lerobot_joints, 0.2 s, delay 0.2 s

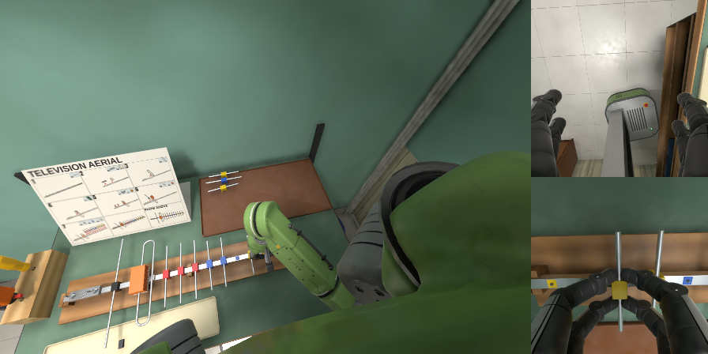R joints -25 -45 45 114 117 151 64, 273 -107 67, 1 0 -100, 21 98 0, 1, tips 19 -9 146, 18 9 146, -18 9 146, -18 -9 146. L joints 100 -29 74 74 75 -165 138, 19 541 134, 0 0 -100, 96 -28 0, 126, tips 18 74 147, 18 -74 147, -18 -74 147, -18 74 147. Torso joints 787. Base. Head -25 55. Camera 95 -29 763, 52 -24 -82, -42 -91 0
{"right_j1.pos": -25.1, "right_j2.pos": -44.7, "right_j3.pos": 44.8, "right_j4.pos": 114.3, "right_j5.pos": 117.0, "right_j6.pos": 151.5, "right_j7.pos": 63.9, "right_grip.pos": 1, "right_thumb_x.pos": 18.6, "right_thumb_y.pos": -8.5, "right_thumb_z.pos": 145.6, "right_index_x.pos": 18.4, "right_index_y.pos": 8.6, "right_index_z.pos": 145.8, "right_middle_x.pos": -18.4, "right_middle_y.pos": 8.9, "right_middle_z.pos": 145.5, "right_ring_x.pos": -18.4, "right_ring_y.pos": -8.6, "right_ring_z.pos": 145.5, "left_j1.pos": 100.2, "left_j2.pos": -29.4, "left_j3.pos": 74.3, "left_j4.pos": 73.5, "left_j5.pos": 74.9, "left_j6.pos": -164.6, "left_j7.pos": 138.4, "left_grip.pos": 100, "left_thumb_x.pos": 18.4, "left_thumb_y.pos": 74.0, "left_thumb_z.pos": 146.6, "left_index_x.pos": 18.4, "left_index_y.pos": -74.1, "left_index_z.pos": 146.5, "left_middle_x.pos": -18.4, "left_middle_y.pos": -74.1, "left_middle_z.pos": 146.5, "left_ring_x.pos": -18.4, "left_ring_y.pos": 74.1, "left_ring_z.pos": 146.5, "t1.pos": 786.5, "forward.pos": 0.0, "left.pos": 0.0, "turn_left.pos": 0.0, "pan.pos": -25.0, "tilt.pos": 55.1}

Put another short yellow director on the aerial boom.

{"right_j1.pos": -25.0, "right_j2.pos": -43.3, "right_j3.pos": 42.2, "right_j4.pos": 114.8, "right_j5.pos": 118.6, "right_j6.pos": 149.5, "right_j7.pos": 65.5, "right_grip.pos": 0, "right_thumb_x.pos": 18.4, "right_thumb_y.pos": -1.9, "right_thumb_z.pos": 142.9, "right_index_x.pos": 18.4, "right_index_y.pos": -1.6, "right_index_z.pos": 141.0, "right_middle_x.pos": -18.4, "right_middle_y.pos": 1.6, "right_middle_z.pos": 142.5, "right_ring_x.pos": -18.4, "right_ring_y.pos": -0.5, "right_ring_z.pos": 142.0, "left_j1.pos": 100.2, "left_j2.pos": -29.4, "left_j3.pos": 74.3, "left_j4.pos": 73.5, "left_j5.pos": 74.9, "left_j6.pos": -164.6, "left_j7.pos": 138.4, "left_grip.pos": 100, "left_thumb_x.pos": 18.4, "left_thumb_y.pos": 74.0, "left_thumb_z.pos": 146.6, "left_index_x.pos": 18.4, "left_index_y.pos": -74.1, "left_index_z.pos": 146.5, "left_middle_x.pos": -18.4, "left_middle_y.pos": -74.1, "left_middle_z.pos": 146.5, "left_ring_x.pos": -18.4, "left_ring_y.pos": 74.1, "left_ring_z.pos": 146.5, "t1.pos": 786.5, "forward.pos": 0.0, "left.pos": -0.1, "turn_left.pos": 0.0, "pan.pos": -25.0, "tilt.pos": 55.1}
